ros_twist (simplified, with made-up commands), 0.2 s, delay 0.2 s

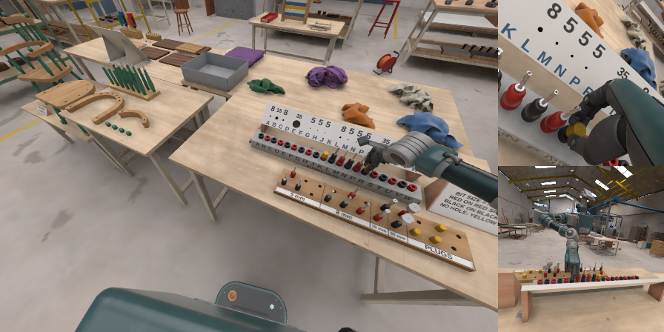R 616 -343 92, 0 -4 -100, 97 -26 1, 11, tips 15 31 124, 25 55 125, 8 59 126, -10 43 55, -22 42 51. Base. Camera 127 11 615, 59 13 -79, 22 -98 0

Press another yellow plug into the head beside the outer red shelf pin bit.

twist: {linear: {x: 0.002, y: 0.002, z: -0.025}, angular: {x: 0.00, y: 0.00, z: 0.00}}
gripper: {position: 0.000}
thumb: {thumb_x: 0.000, thumb_y: 0.000, thumb_z: 0.000}
index: {index_x: 0.000, index_y: 0.000, index_z: 0.000}
middle: {middle_x: 0.000, middle_y: 0.000, middle_z: 0.000}
ring: {ring_x: 0.000, ring_y: 0.000, ring_z: 0.000}
little: {little_x: 0.000, little_y: 0.000, little_z: 0.000}
cmd_vel: {linear: {x: 0.000, y: 0.000}, angular: {z: 0.00}}
